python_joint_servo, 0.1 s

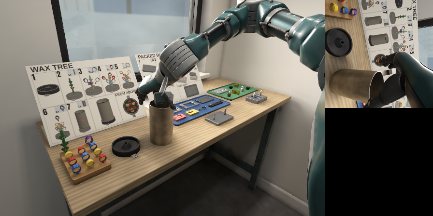R joints 112 41 -119 126 48 -86 65, 512 -157 166, 13 -55 -83, 97 23 0, 96, tips 15 -12 123, 21 106 124, 4 106 125, -13 107 122, -28 104 102. Torso joints 679. Camera 142 304 414, 55 -73 -41, -79 -61 2
arm.servo_j([1.952, 0.716, -2.081, 2.197, 0.839, -1.494, 1.142])
arm.gripper.move(0.096)
arm.move_thumb(0.015, -0.012, 0.123)
arm.move_index(0.021, 0.106, 0.124)
arm.move_middle(0.004, 0.106, 0.125)
arm.move_ring(-0.013, 0.107, 0.122)
arm.move_little(-0.028, 0.104, 0.102)
torso.move(0.679)

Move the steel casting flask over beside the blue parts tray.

arm.servo_j([1.914, 0.752, -2.112, 2.194, 0.772, -1.463, 1.143])
